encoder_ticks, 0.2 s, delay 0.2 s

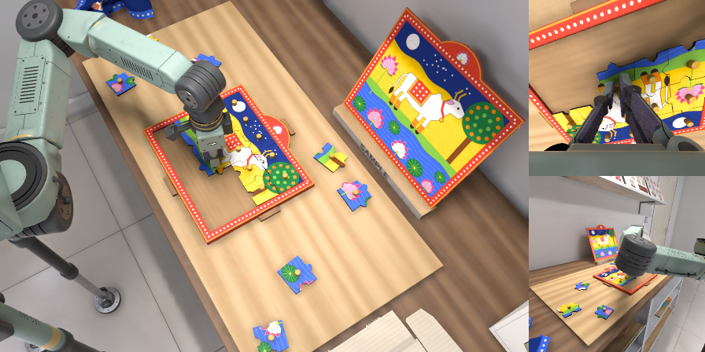R joints -69 99 76 131 74 94 132, 574 10 867, 0 0 -100, 27 96 0, 10. Torso joints 592. Base. Camera 406 -505 1764, 24 41 -88, 87 -50 0
1266,3177,2915,3539,2889,3120,3545,10,592,0,0,2048

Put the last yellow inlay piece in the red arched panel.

1267,3177,2915,3539,2889,3120,3545,22,592,0,0,2048
